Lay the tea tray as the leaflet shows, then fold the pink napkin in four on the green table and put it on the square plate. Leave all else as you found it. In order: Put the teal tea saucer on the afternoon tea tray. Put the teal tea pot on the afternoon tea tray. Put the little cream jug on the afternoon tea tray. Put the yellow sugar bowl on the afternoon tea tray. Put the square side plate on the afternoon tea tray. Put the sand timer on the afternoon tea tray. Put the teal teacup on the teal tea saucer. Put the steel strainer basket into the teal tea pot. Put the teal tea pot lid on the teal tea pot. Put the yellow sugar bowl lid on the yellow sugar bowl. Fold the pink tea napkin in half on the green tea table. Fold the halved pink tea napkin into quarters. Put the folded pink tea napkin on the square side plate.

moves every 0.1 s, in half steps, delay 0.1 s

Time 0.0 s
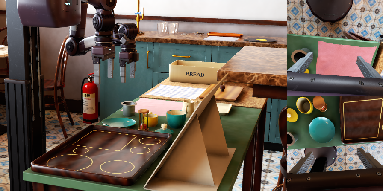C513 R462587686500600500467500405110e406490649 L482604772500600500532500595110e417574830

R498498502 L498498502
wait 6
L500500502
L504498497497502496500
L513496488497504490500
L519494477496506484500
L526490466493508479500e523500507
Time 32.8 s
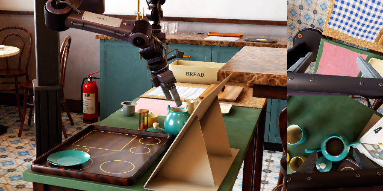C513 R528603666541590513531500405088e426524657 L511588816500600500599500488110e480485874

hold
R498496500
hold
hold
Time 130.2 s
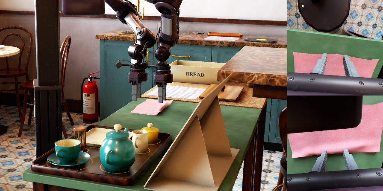C513 R521628770500600500529500596040e521513710 L492628779500600500529500596040e477534847

R512520500500504500500 L503522508500506500500
R510524501500504500500 L503526506e502498498
R508522499500504500500 L501522504500502498500
R504518499 L501518504500502498500
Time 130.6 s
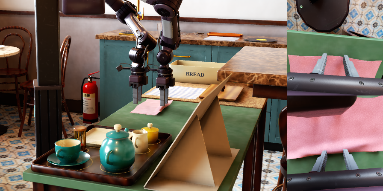C513 R524632769500600500532500595040e521515712 L493632780500600500532500595040e476534847

R498514500 L498514502
R498508500 L498508500
hold
hold
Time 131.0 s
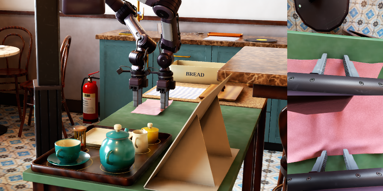C513 R524635770500600500532500595040e520517713 L493635780500600500533500595040e476535846

hold
L498500500
R498500498 L498502500
R498502498 L498506500
hold
R498502500
hold
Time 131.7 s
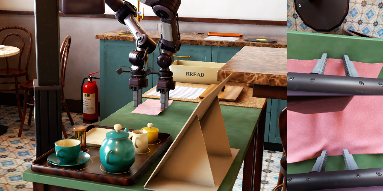C513 R524635769500600500532500595040e520517713 L493635780500600500533500595040e476535846

R500504500500500500492 L498506500500500502492
L496506501
R500504500500500500490 L496506501500500500490
hold
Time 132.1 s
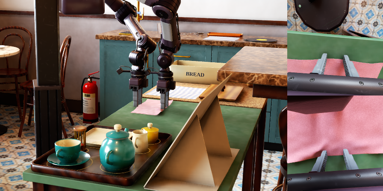C513 R524635769500600500532500595040e520517713 L493635780500600500533500595040e476535846

R500504498500500500490
R500504498500500500490 L496504503500500502490
R500504498500500500490 L496506501500500502490
R498504498500500498490 L498506500500500500490
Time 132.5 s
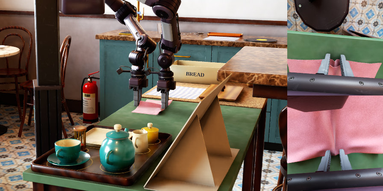C513 R524635769499600500533500595018e520517713 L493635780500600500533500595022e476535846

R498502498500500498491 L496506501500500500490
R498502500500500500496 L494506503500500502493
R498504500
L496506503
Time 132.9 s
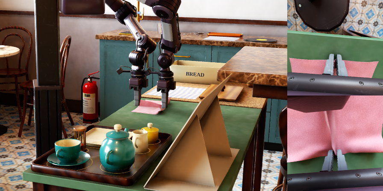C513 R524635769500600500533500595009e520517713 L493635780500600500533500595007e476535846

hold
hold
R496502501500500500495 L496504501500500500495
R496500501500500500495 L496502501
R498498500 L496500503
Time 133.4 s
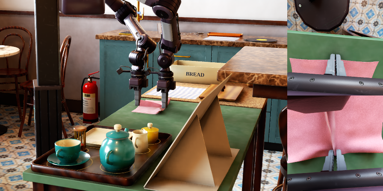C513 R524635769500600500533500594007e520517713 L493635780500600500533500595002e476535846

hold
hold
hold
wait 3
R498498500500500500492
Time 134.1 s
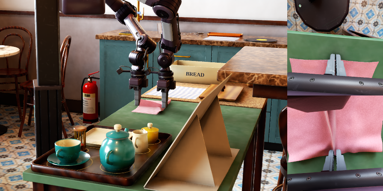C513 R524635769500600500533500594006e520517712 L493635780500600500533500595002e476535847

R498496500
hold
R496498501 L498500500
hold
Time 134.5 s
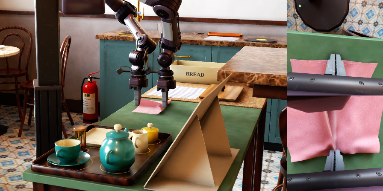C513 R524634769500600500533500595002e520517712 L493635780500600500533500595002e476535847

hold
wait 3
R494486501 L494482503
R490470499500502498500 L492462503500502500500
R482448498500508498500 L487444506500510500500
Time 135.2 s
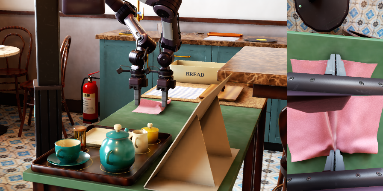C513 R524633769500600500533500594002e520516712 L493634780500600500533500595002e476535847

R471434494498516500500 L481432511502518500500
R460426489500530502500 L476426519502530500500e516464530
R450428487500542502500 L473428526500540498500e531438534
R442438486500550500500 L474438530500548500500e540420531
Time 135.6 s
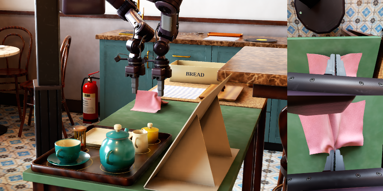C513 R518619768500600500545500589002e521511705 L489619783501600500546500589002e478530853

R439450484500554500500 L478450529500554502500e528432527
R439460484500556502500 L484460528500556502500e513450524
R438468486498556502500 L487468524500556500500e517446518
R438476490498556500500e498506500 L491476521500556500500e516448512
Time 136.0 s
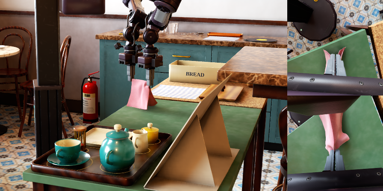C513 R505607765500600501577499564002e520511697 L485608789501600499577500564002e484515859

R438482492500556500500e506494511 L492482519500556500500e506462511
R441488494500554500500e509490519 L496486515500554500500
R443490498500550500500e509492525 L500490512500550500500
R454492500500542500500e505498524 L499494508500540500500
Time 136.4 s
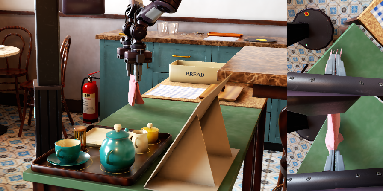C513 R492603763500600501596500527002e521510699 L484603793500600499597500526002e486506862

R464496501500534502500e505494524 L499496504500532500500
R472500500500526502500e505492524 L500498502500526500500
R476498501500520500500e505496520 L500498502500520500500
R480498501500518500500 L500498500500518500500
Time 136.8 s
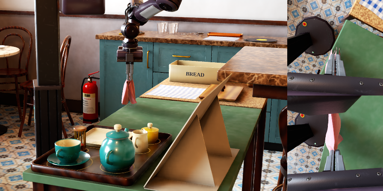C513 R484602763500600501600500500002e522509705 L484602795500600499600500499002e486503862

R480500503500518500500 L500498500500518500500
R480500503500518500500e500506512 L500500500500516500500
R480500503500516500500e502498518 L498500500500516500500
R482500502500516500500e505492520 L500500500500516500500
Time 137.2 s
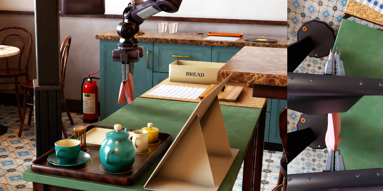C513 R480602763500600501599500486002e522511708 L484602795499600499599500486002e487502862

R484498502500516500500e502494518 L500500500500514498500e496508503
R488498502 L498498500500508498500
L498498498500504500500
hold
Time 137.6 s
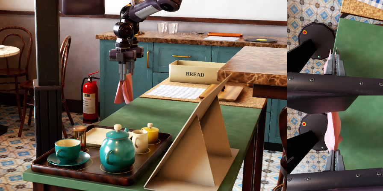C513 R477602764500600501597500476002e523510712 L484602795500600499597500476002e486503863

hold
hold
hold
hold
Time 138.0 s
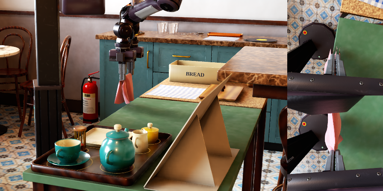C513 R477602764500600501597500476002e523510711 L485602795500600499597500475002e487503862

hold
hold
hold
hold
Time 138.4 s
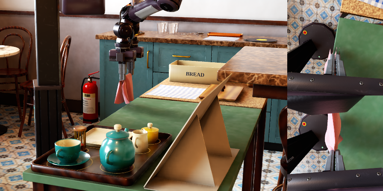C513 R477602764500600501597500476002e523510711 L485602795500600499597500475002e487503862

hold
hold
R510516497 L508514499502500500500
R523532493498502500500 L522530495
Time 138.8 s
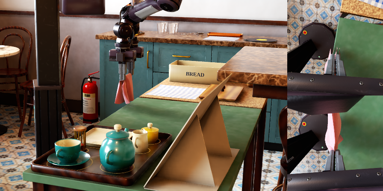C513 R477603764500600501597500476002e523510711 L485603795500600499597500475002e487503862

R537536487501502504500 L535538489501500504500
R545534486503500506500 L545536486501500506500
R550530485505500509500 L550528485501500508500
R555522487506500511500e496480452 L554520485501500510500
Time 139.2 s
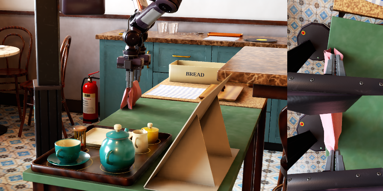C513 R486611762497600501597504476002e522510704 L494611792496600500597504475002e488507858

R557518486504500512500 L554518485502500512500
R555518487503500510500 L555520487503500510500
R553524487503500508500 L553524487503500508500
R553530487501500506500 L551528487501500506500
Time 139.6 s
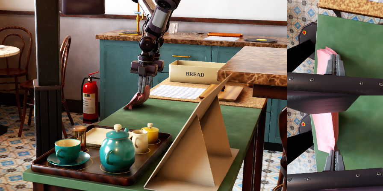C513 R499616758488599504596512476002e520507695 L507616789487599502596513476002e492509848

R549534487 L551534487
R547536490 L549538489
R545540490 L543540490
R541538492 L539538491
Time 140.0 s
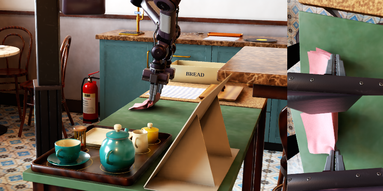C513 R511624755486599504596515476002e520509694 L518624786485599502596515476002e493513836

R531534492e502508516 L533534491
R523526493502500500500 L526528495
R520520497 L518520498
R514514498500500500515 L512512498500500500515
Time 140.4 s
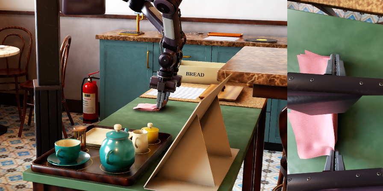C513 R518631753486599505596515476002e520511696 L525632784485599502596515476002e492518824

L504504499
R498498500
L498496502
hold
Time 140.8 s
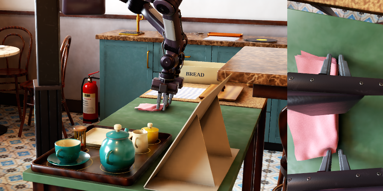C513 R519633753486599505596515476017e520512697 L527633784485599502596515476017e491519819

R498498500 L496496503
hold
L496498503
hold
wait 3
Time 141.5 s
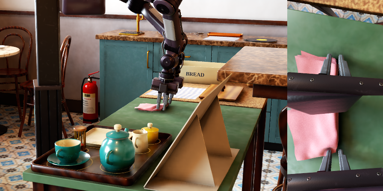C513 R519633753486599505596515476017e520512697 L527633784485599502596515476017e491519819

hold
L494496503
hold
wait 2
R500480500 L498480502
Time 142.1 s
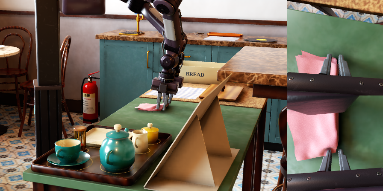C513 R519633753486599505596515476017e520512697 L527633784485599502596515476017e491519820

R504462499500500498517 L500460502500500498540
R504462503 L497456508500498498540
R503472510498500498500 L490458517500494498540
R504482518497500496500 L482458529499492494540e507470566
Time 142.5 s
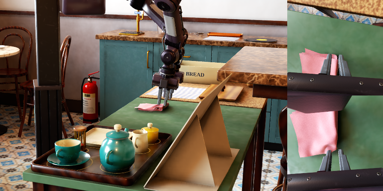C513 R520627753487599505596514476017e520509694 L527626784486599502596514476017e493515826

R504490528497500494500 L471458542499492492540e501466583
R503496536497500494500 L461452556499488492540
R506500542497500492500 L456446564499484490540
R508504541497500492500 L456442564498484488540
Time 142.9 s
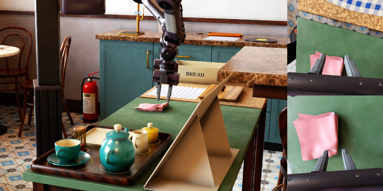C513 R522624759490599503596511476034e521508699 L522616793491600501598509484054e493508845

R505504540497500494500 L458444560499486490540
R504502530497500494500 L466456545501490494528
R503502520 L476470531501494496500
R501502510 L488484514
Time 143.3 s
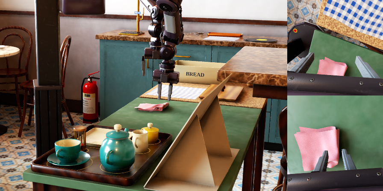C513 R523625767495600501597505476034e522511707 L513605806499600500600501494110e485501865

L494496503
hold
hold
R498498498
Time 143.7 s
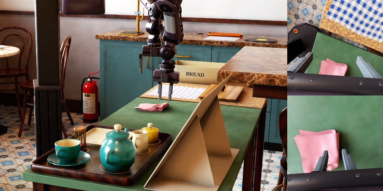C513 R524626768495600501597505476034e522511709 L512603808500600500600500495110e484500868

Re503494506
hold
L500500498
hold
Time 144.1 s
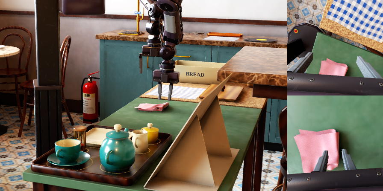C513 R524626768495600501597505476034e522510709 L512603808500600500600500495110e484500867

hold
hold
R497512494
R496526488
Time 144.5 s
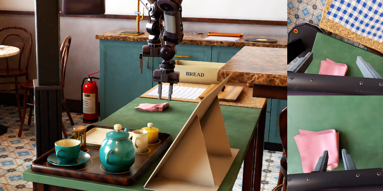C513 R524626768495600501597505476034e522510709 L512603808500600500600500495110e484500867

R496528488
R499524492
R497520496 L498498500
R497516496
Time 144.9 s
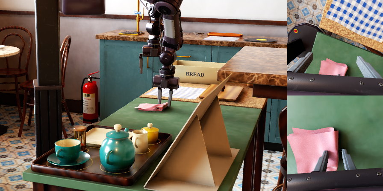C513 R524632766495600501597505476034e521513709 L512603808500600500600500495110e484500867

R498508498
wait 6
R498500498
hold
hold
hold
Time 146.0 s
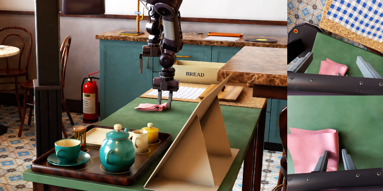C513 R523634766495600501597505476034e521515710 L512603808500600500600500495110e484500867

hold
R500500500
R498502500
R498504500
R498504498
R498504498
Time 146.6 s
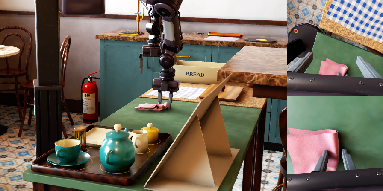C513 R524635766495600501597505476034e521515710 L512603808500600500600500495110e484500867

R496504499500500500494
R494504499
R492504499500500500488
R488504500
R492504497500500498490
